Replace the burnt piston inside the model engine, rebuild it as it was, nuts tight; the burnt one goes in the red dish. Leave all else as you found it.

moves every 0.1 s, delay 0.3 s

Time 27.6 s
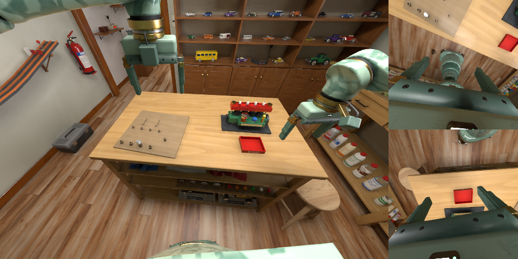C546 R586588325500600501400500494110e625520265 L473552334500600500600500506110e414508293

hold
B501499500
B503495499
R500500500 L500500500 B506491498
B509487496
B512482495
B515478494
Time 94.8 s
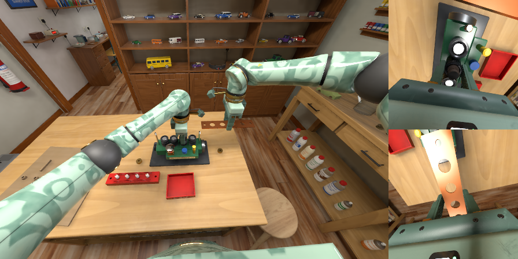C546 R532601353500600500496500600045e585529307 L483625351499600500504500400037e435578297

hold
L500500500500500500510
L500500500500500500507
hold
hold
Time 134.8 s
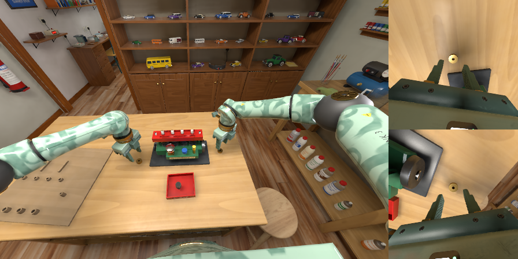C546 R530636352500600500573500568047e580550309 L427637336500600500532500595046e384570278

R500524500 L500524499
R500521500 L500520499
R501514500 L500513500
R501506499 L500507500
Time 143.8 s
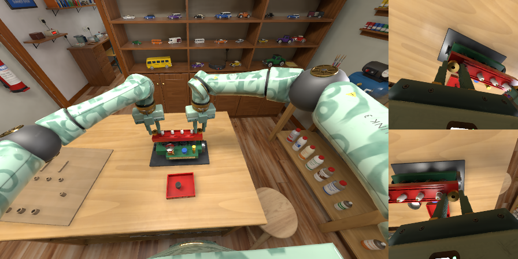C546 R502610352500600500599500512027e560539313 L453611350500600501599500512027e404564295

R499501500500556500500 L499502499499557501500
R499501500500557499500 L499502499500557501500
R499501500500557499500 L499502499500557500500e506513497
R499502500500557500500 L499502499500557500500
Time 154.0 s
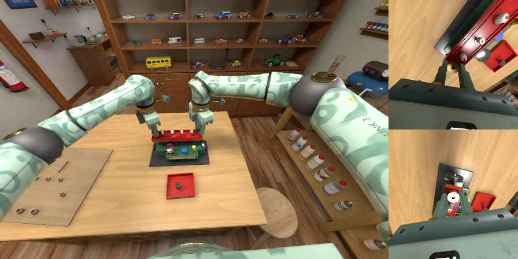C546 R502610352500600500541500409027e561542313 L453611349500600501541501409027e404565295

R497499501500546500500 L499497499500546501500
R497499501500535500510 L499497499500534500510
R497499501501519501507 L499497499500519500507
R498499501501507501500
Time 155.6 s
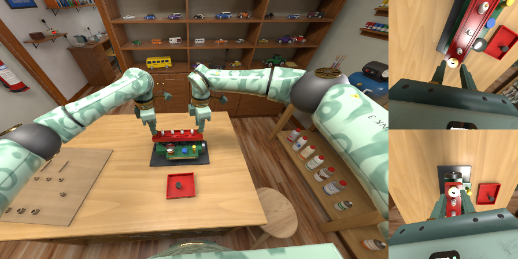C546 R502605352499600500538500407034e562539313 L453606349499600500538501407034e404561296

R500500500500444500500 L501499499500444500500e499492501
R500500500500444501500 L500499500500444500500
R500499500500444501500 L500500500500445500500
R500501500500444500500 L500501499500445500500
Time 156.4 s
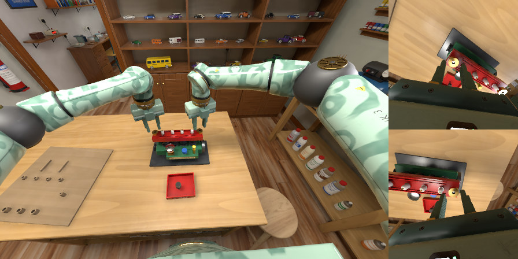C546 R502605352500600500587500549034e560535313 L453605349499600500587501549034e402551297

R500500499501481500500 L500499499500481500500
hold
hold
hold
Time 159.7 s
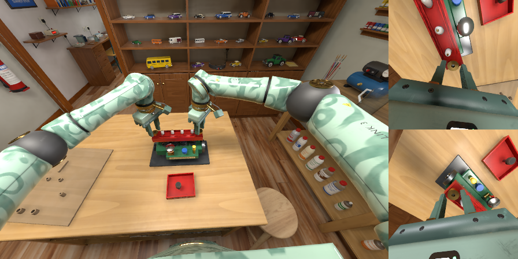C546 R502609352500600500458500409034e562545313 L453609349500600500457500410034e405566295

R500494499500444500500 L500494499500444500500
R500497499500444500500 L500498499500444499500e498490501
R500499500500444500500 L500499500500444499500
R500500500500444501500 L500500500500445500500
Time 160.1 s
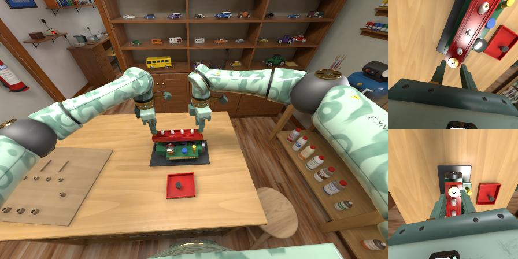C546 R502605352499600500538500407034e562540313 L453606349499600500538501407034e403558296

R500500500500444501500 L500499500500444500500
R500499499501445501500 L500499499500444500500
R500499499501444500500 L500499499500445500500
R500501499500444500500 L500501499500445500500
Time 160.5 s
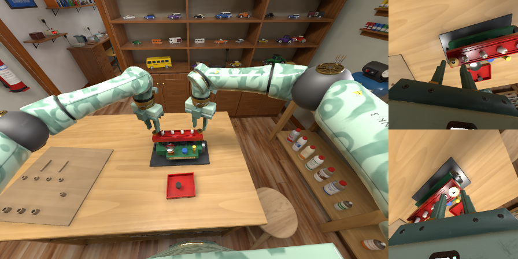C546 R502605352500600500594500467034e561537313 L453605349500600500594500467034e403553297

R500511500500445500500 L500511499500445500500
R500520500500446501500 L500520499500446500500
R500515500500455501500 L501514500500455500500
R500505499500466500466 L500504500501466500466
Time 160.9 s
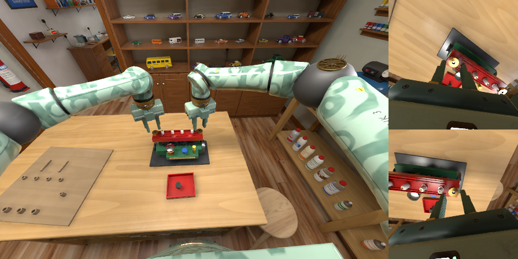C546 R502605352500600500587500549034e561535313 L453606349499600500587500549034e402548297

R500499499500482500500 L500499499501482500500e498500499
R500498500501494500500 L500499499500494500500
hold
hold
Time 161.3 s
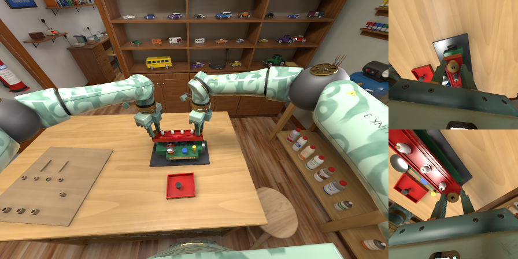C546 R501611352500600500537500593027e559538313 L453611349499600500537500593027e403547297

hold
R500498500500520500500 L500499499500520500500
R500498500500541500500 L500499499500541500500
R500498500500551500500 L500499499500551500500
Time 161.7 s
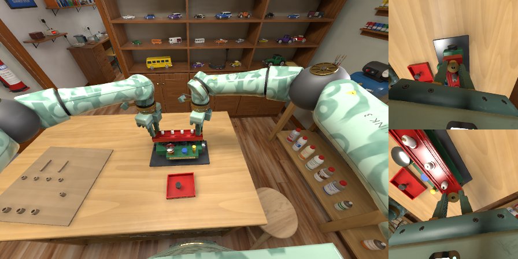C546 R501611352500600500532500595027e560537313 L453611349499600500532500595027e403547297

R500498500500554500500 L500499499500554500500
R500498499500556500500 L500499499500555500500
R500498499500557499500 L500499499500556500500
R500498499500556499500 L500499498500556500500
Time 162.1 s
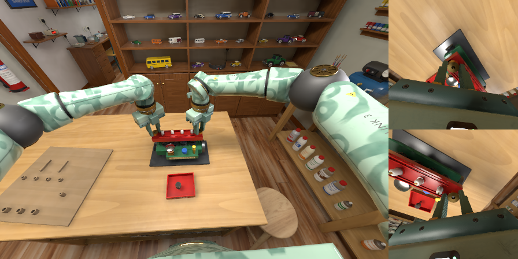C546 R502611352499600500580500560027e560538313 L453611349500600501580500560027e402550297

R499498499500556499500 L500499498500556500500
R499498499500555499500 L500499499500556500500
R499499499500555499500 L500499499500555500500
R498499499500556500500 L500499499500556500500
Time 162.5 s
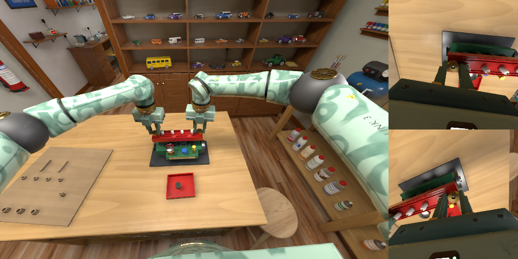C546 R502611352499600500598501479027e561540313 L453611349500600501598500480027e402555296

R498499499500556500500 L500499499500556500500
R498499499500556500500 L499499499500556501500
R497499500500556500500 L499499499500556501500e505513499
R497499500500556500500 L499499499500556500500
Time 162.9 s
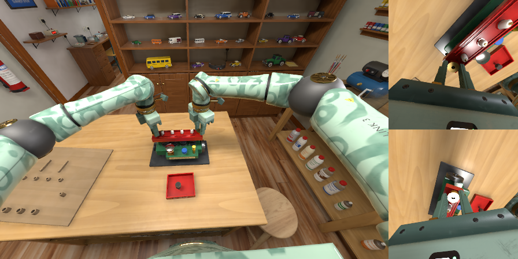C546 R502611352500600501550501413027e562542313 L453611349500600501550500413027e403559296

R497499500500554500500 L499499499500554500500
R497499501500545500500 L499499499500545500500
R497499501500534501510 L499499499500534500510
R498499501500518501507 L499499499500519500507
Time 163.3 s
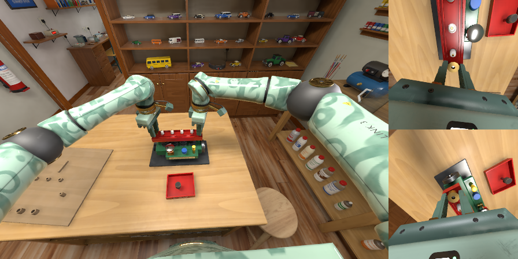C546 R502611352500600501469501405027e562545313 L452611350500600500469500405027e404565295

R499500500500506500500
R500499499
R501499499500497500500 L501499499500496500500
R501496500500480501500 L501496499500480500500
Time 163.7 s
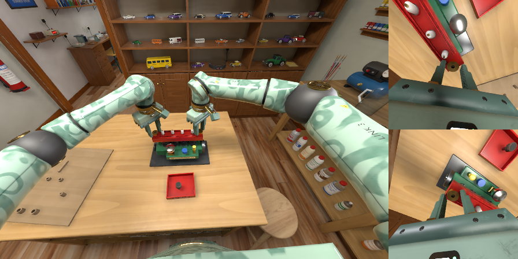C546 R502611352500600500433500426034e562547313 L453611349500600500432500426034e405567295

R500492500500461501500 L500492500500462500500
R500490499500450500500 L500490500500450500500
R499490499500446500500 L500490499500446500500
R500490499500445500500 L500490499500445500500
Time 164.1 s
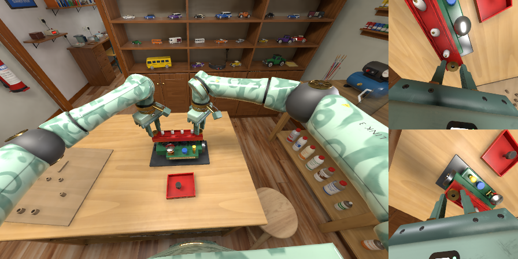C546 R502610352499600500449500414034e562546313 L453610349500600500449500414034e405566295

R500491499501445501500 L500491499500444500500
R500494499500444501500 L500494500500444500500
R500497500500444500500 L500497500500445500500
R500499500500444500500 L500499499500444499500e499492501
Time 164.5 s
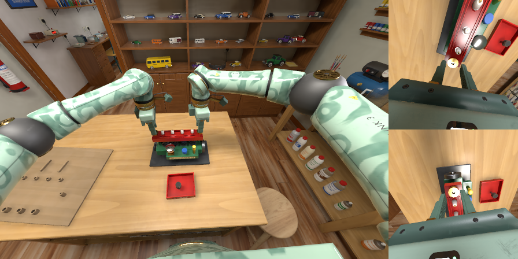C546 R502605352500600500528500404034e562541313 L453606349500600501528501404034e403558296

R500500500500444500500 L500500499500444499500
R500500499501445501500 L500500499500445500500
R500499499500445501500 L501499499500445500500
R501499500500444500500 L501499500500445500500
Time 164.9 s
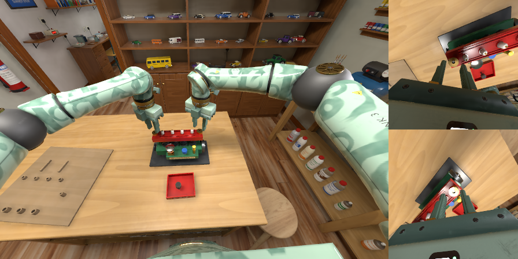C546 R502605352500600500590500457034e561538313 L453606349500600500591500458034e402553297

R500501500500444500500 L500501500500444500500
R500511499500445501500 L500511499500444500500
R500519499500446501500 L500519499500446500500
R500515500501455500500 L500514500500455500500
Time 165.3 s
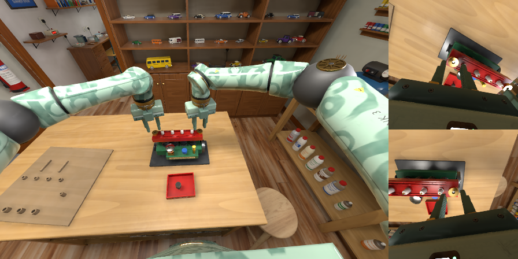C546 R502605353500600500592500539034e561536313 L453606349499600500592501539034e402548297

R500505500501466500466 L500504500501467500466
R500500499500481500500 L500500499501482500500
L500499499500494500500
hold
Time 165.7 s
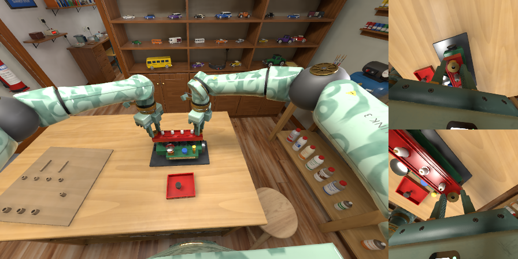C546 R502611352500600501542499591034e560537313 L453612349499600500542500591034e403546297

hold
hold
R501499500500520500500 L500499499500520500500
R501499500500541500500 L500499499500541500500
R500499500500551500500 L500499498500551500500
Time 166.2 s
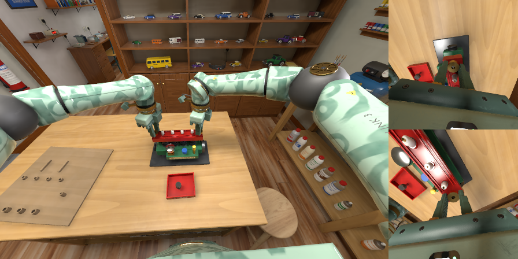C546 R502611352500600500532500595026e560537313 L453612350499600500532500595026e403545298

R500499500500555500500 L500499498500554500500
R500499499500556500500 L500499498500556500500
R500499499500556500500 L500499499499556500500
R500499499500556499500 L500499499499556500500
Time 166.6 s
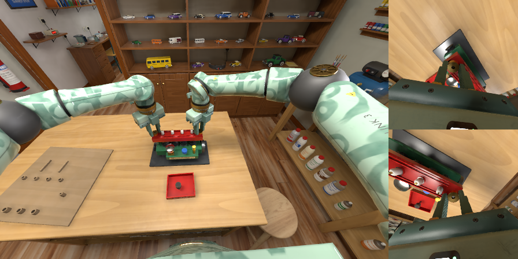C546 R501611352500600500580500560026e560538313 L453612349499600501580500560026e402548297

R499499499500556499500 L500499498500556500500
R499499499500556500500 L500499498500556500500
R498499499500556500500 L500499498500556500500
R498499499500556500500 L500499499500556500500
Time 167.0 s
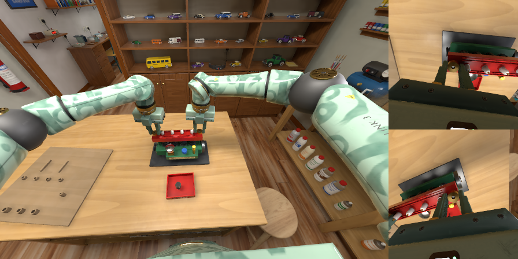C546 R502611353500600501598501480026e561540313 L453612350500600500598500480026e402553297

R498499499500555500500e500511501 L500499499500556500500
R498499499499555500500 L499499499500556500500
R497499500499556500500 L499499499500556500500
R497499500500556500500 L499499499500556500500
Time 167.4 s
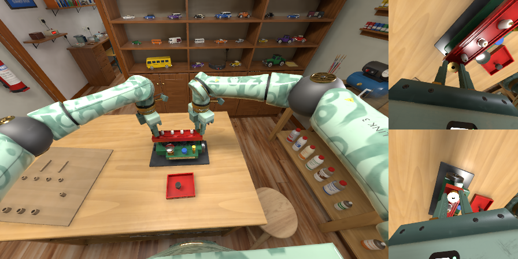C546 R502611352500600501550501413026e561542313 L452612350500600501550501413026e402557296

R497499500500554500500 L499499499500554500500
R497499501500546500500 L499499499500545500500e504511499
R497499501501534500510 L499499499500534500510
R497499501501518501508 L499499499500519500508
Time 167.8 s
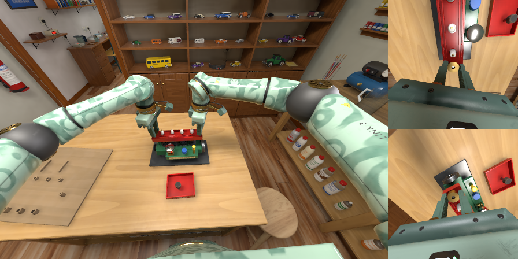C546 R502611352500600500469500405026e562546313 L452612349500600500469500405026e403562295

R498500501500506501500
hold
R501499499500497500500 L501499499500496501500
R500495499501480500500 L501496499500480501500
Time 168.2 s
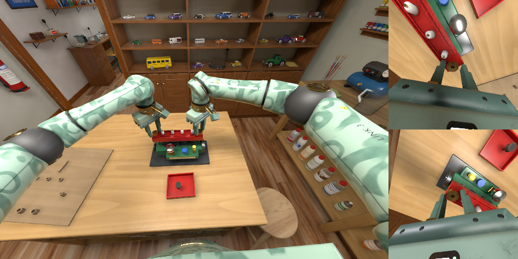C546 R501611352500600500433500426034e562548313 L453611349500600500432500426034e405565295

R500491500501461500500 L500492500500462500500
R500490500500450501500 L500490499500451499500
R500490499500446501500 L500490499500446500500
R500491499500444500500 L500490500500444500500
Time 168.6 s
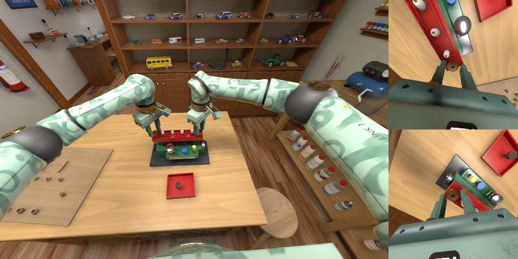C546 R501610352500600501449500414034e562547313 L453610349499600500449500414034e404564295

R500491500500445500500 L500491500500444500500
R500494500500445500500 L500494499500444500500
R500498499500445500500 L500498499500445500500
R500499499500444501500 L501499499500445500500
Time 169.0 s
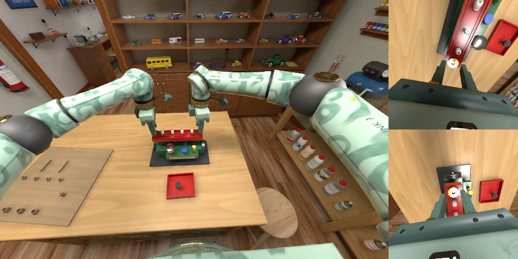C546 R501606352500600500528500404034e562542313 L453606349500600500528501404034e403557296

R500499500500444501500 L500499500500445500500
R500499499501444500500 L500499500500444500500
R500499499501445500500 L500499499500444499500
R500499499500445500500 L500499499500445500500
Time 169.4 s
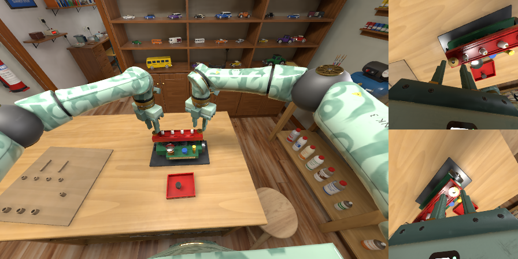C546 R502605352499600500590500457034e562538313 L453605349499600500590501457034e402550297

R500502500500445501500 L500502499500445500500
R500511500500444501500 L501511500500444500500
R501519500500446500500 L500519500500446500500
R500515499500454500500 L500515500500455500500
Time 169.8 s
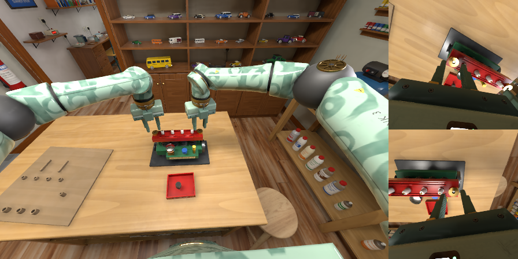C546 R502605352500600500592500539034e561536313 L453606349499600500592501540034e402545297

R500505499500467500466 L500505499501467500466e500499500
R500499499500482500500 L500499499501482500500e498501499
L500499499500494500500
hold
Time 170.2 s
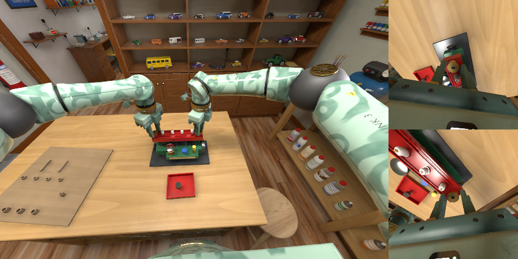C546 R502611352500600500542500591034e560538313 L453612349500600500542500591034e403543298

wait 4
L499500499
hold
hold
R500499500501519500500 L499500499500520500500
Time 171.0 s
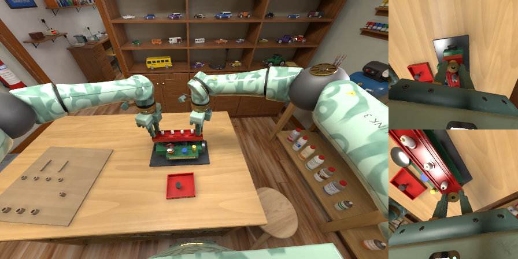C546 R501611352500600500533500595027e560538313 L453611349500600500532500595027e403543298

R500499500501540500500 L499500499500541500500
R500499500500550500500 L499500499500550500500
R500499500500554500500 L499500499500554500500
R500499499500555499500 L500500499500555500500
R500499499500556499500 L500500499500556500500
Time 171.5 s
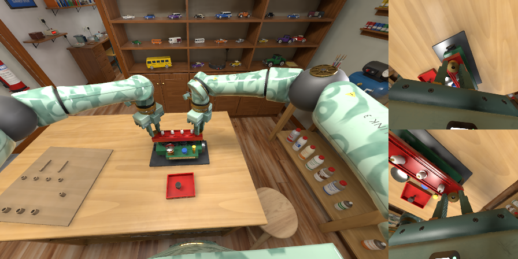C546 R501611352500600500566500575027e560538313 L453612349500600500566500575027e403545297

R500499499500556499500 L499500499500557500500
R499499499500555499500 L499500499500556500500
R499499499500556499500 L499500499500556500500
R499499499500556499500 L499500499500555500500
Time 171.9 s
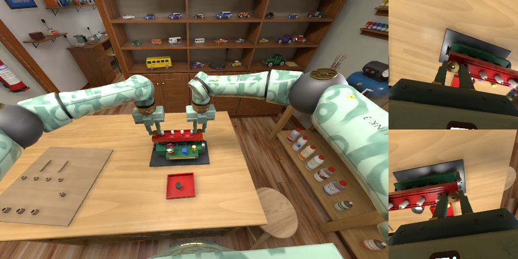C546 R502611352499600500600501501027e561540313 L453612349500600500600500501027e402550297

R498499499500556499500 L499500499500556500500
R498499499499556499500 L499500499500556500500
R498499499499556500500 L499500499500556500500
R498499500500556500500 L499500499500556500500
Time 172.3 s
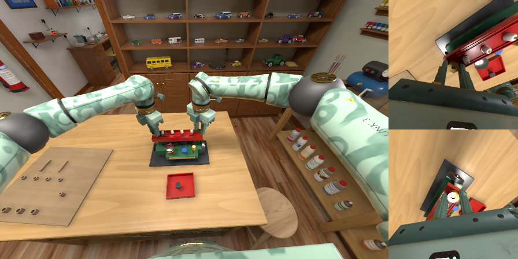C546 R502611352499600501567501426027e562542313 L452612349500600500567500426027e402555296

R497499500500555500500 L499500499500555500500
R497499500500554500500 L499500499500554500500
R497499501500545500500 L499500499500545500500
R498499501500533501510 L499500499500534500510
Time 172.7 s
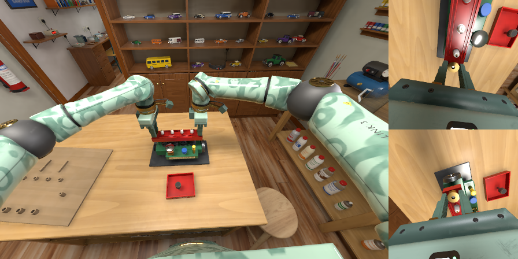C546 R502611352500600501488501401027e562545313 L452612349500600500489500401027e403559296

R498499501501518501507 L499500499500519500507
R498499501501506501500
hold
hold
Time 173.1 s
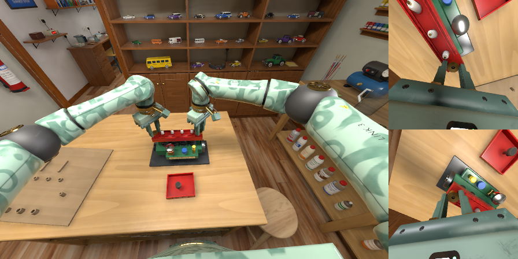C546 R502611352500600500434500425027e562547313 L452612349500600500434500425037e404563295

R499500500
R500499499500497500500 L501498499500497500500
R500496499500480500500 L501495499500480500500
R500492499500461500500 L500492500500461500500
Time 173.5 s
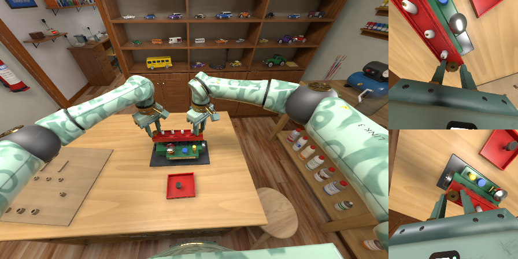C546 R502611352499600501432500426034e563548313 L452612349500600500433500426034e404563295

R500490500500451500500 L500491500500451500500
R500490499500447500500 L500490499500447500500
R500490499500444500500 L500490499500445500500
R500491499500443500500 L500491499500444500500
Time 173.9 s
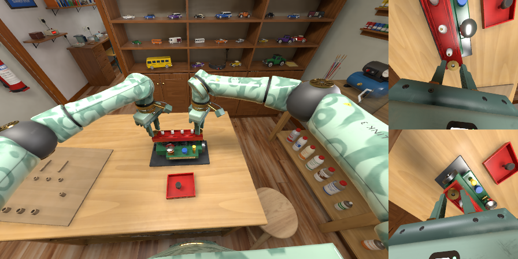C546 R502609352500600500466500406034e562545313 L453610349500600500466500406034e403560296

R500494500500444501500 L500494499500444500500
R500498500500445501500 L500497500500444500500
R500499500500445500500 L500499500500444500500
R500499499500445500500 L500500499500445500500
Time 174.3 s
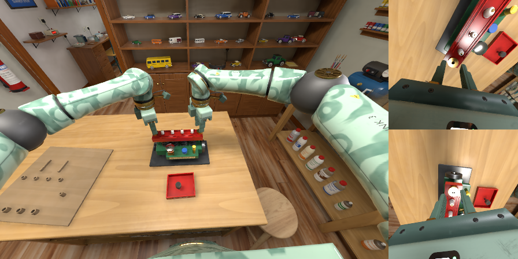C546 R502605352500600500548500412034e562540313 L452606349500600501547501412034e402553297

R500499499501444501500 L500499499500445500500
R500499499501443501500 L501499499500444499500
R501500500500444500500 L501499499500444499500
R500502500500444500500 L500501500500444500500
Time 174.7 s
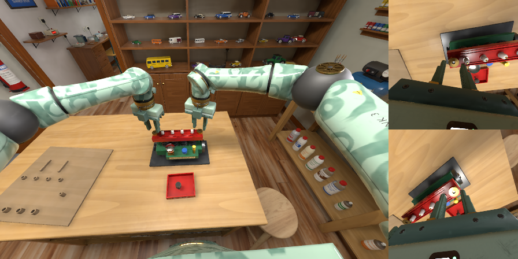C546 R502605352500600500597500477034e561537313 L452606349499600501597501477034e402547297

R500511500500444500500 L500511500500444500500
R500519499500446500500 L500520499500446500500
R500514500500456501500 L500514500500455500500
R500505500500467501466 L500504500500467500466
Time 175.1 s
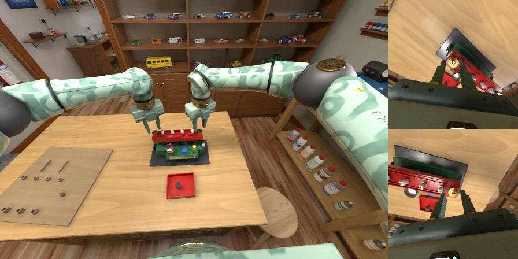C546 R502606352500600500581500558034e561536313 L453607349500600500581500558034e402542297

R500500499500481500500 L500499499500482500500
hold
hold
hold
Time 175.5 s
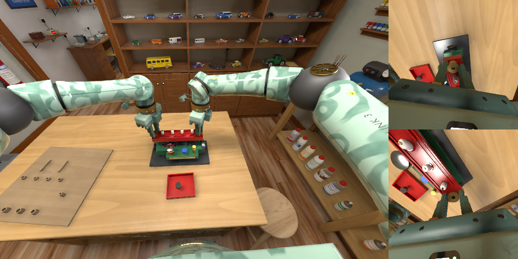C546 R501611352500600500534500594026e560538313 L452612350499600500534500594026e404541298

hold
R501499500501520500500 L500499498500520500500
R501499500501541500500 L500499498500541500500
R501499500500551500500 L500499498500551500500
R500499500500555499500 L500499498500556500500
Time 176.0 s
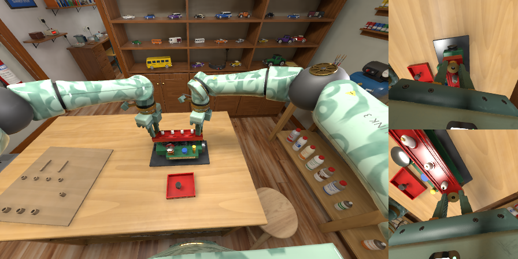C546 R501611352500600500536500593026e559538313 L452612350499600500535500594026e404541298

R500499499500556499500 L500499498500557500500
R500499499501556500500 L500499498500557500500
R500499499501556500500 L500499498499557500500
R499499499500555500500 L500500498499557500500
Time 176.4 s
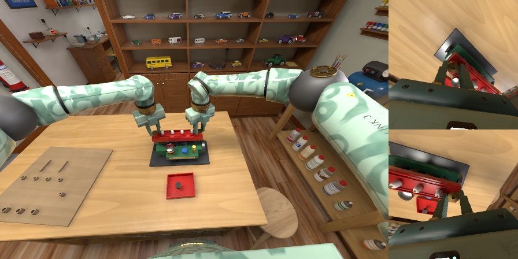C546 R502611352500600500591500542026e560539313 L453612349499600501590500543026e403545297

R499499499499556500500 L499499498500557500500
R498499498500556500500 L499499498500557500500
R498499499500557500500 L499499499500558500500
R498499499500557500500 L500500499500558500500
